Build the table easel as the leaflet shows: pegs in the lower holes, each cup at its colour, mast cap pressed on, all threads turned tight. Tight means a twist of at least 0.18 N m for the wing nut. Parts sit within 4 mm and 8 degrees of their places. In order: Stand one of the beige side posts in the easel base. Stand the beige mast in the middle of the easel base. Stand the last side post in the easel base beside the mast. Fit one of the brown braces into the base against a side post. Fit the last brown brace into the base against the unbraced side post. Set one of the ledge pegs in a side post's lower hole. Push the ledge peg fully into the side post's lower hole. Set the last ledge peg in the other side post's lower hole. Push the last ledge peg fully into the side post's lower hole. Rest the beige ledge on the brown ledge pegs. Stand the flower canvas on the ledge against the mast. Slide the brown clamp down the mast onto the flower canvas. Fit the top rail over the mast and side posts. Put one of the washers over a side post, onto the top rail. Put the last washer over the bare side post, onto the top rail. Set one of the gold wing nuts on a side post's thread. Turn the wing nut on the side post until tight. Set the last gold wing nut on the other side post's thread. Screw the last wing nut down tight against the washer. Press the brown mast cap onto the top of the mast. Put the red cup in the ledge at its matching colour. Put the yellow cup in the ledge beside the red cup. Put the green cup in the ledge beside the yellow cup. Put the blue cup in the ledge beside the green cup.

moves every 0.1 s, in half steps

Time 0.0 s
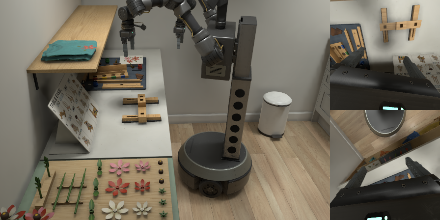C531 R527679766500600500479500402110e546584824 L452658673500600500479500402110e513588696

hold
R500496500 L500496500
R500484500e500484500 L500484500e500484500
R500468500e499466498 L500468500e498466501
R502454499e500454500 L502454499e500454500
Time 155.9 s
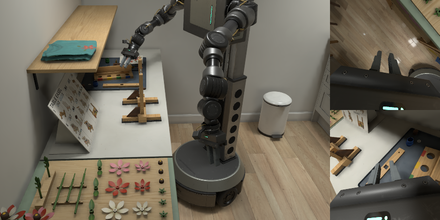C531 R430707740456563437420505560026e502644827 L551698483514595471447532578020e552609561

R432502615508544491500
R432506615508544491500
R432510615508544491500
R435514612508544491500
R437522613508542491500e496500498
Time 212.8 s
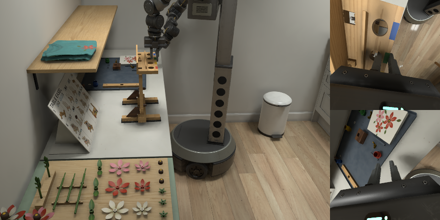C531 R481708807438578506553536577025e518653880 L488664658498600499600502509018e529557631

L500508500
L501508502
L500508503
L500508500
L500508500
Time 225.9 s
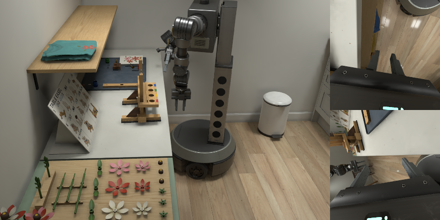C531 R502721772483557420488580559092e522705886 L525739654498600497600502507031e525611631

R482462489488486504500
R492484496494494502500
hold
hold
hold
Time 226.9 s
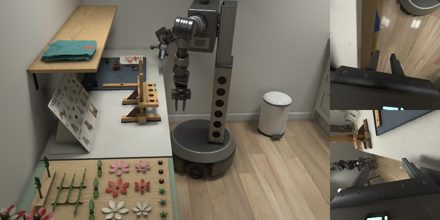C531 R492715775491551415484584552092e518700889 L525739654498600497600502507031e525611631

R407482553497492490500
R398480557496490488500
R396480561498490487500
R394478563498490487500
R397480563498490487500
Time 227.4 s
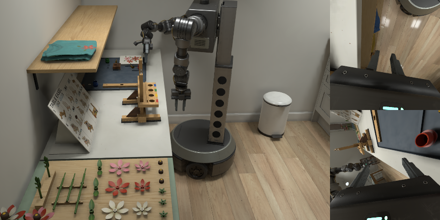C531 R465710791504549413490587549092e507685894 L525739654498600497600502507031e525611631

R400482566496492488500
R411488575497494490500
R423494584497496492500
R435500597496500495500
R447506608498502497500
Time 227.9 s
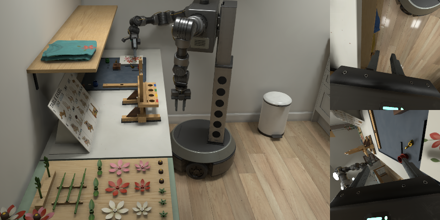C531 R445708813511545411495589545092e497668893 L525740654498600497600502507031e525611631

R456512617498504497500e486442511
R462516619497504500500e485440506
R468518617497504500500
R469514609497506500500
R476510584
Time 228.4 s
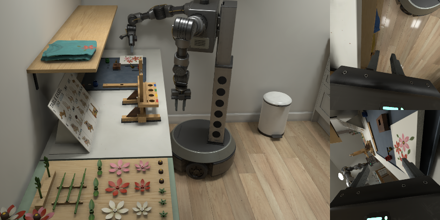C531 R436711843507542410497591542092e492654892 L525739654498600497600502507031e525611631

R484506552500502500500
R494504525
R499502508500500500500
R502502499
hold
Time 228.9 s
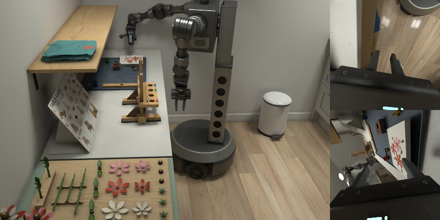C531 R434712848507542410497591542092e490652890 L525739654498600497600502507031e525611631

hold
R500504500
R502508499
R502516499501500502500
R500524497
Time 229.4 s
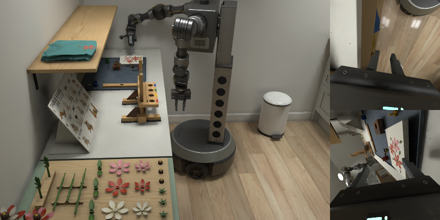C531 R435714848507543410496590542092e490653890 L525739654498600497600502507031e525611631

R500532497501502502500
R502536496
R502532496503502500500
R502526493
R501516492
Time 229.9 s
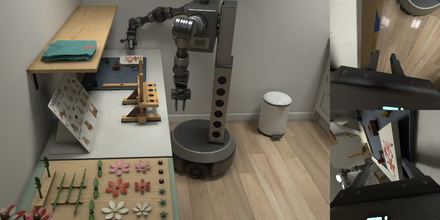C531 R435722846506544410497590544092e490658888 L525739654498600497600502507031e525611631

R502510489
R500506487e497506490
R500506487
R500504487
R502504486
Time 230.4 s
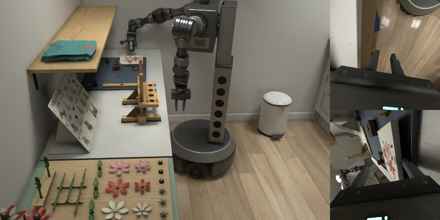C531 R435724843506544410497590544092e490660886 L525740654498600497600502507031e525611631

R503504488
R501502492
hold
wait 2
R500500497500500500482
R500500497500500500460
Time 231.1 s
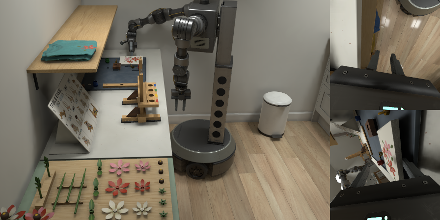C531 R435724841506544410497590544092e490660886 L525739654498600497600502507031e525611631

R501500494
R501500494500500500460
R501500494500500500460
R501500494500500500460
R501500494500500500466
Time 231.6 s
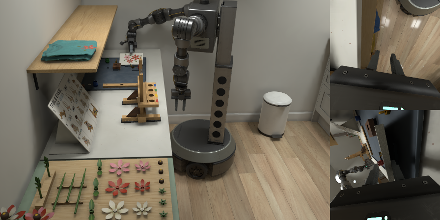C531 R435724840506544410497590544028e490661886 L525739654498600497600502507031e525611631

R501500494
hold
hold
hold
R502494499
R500484500
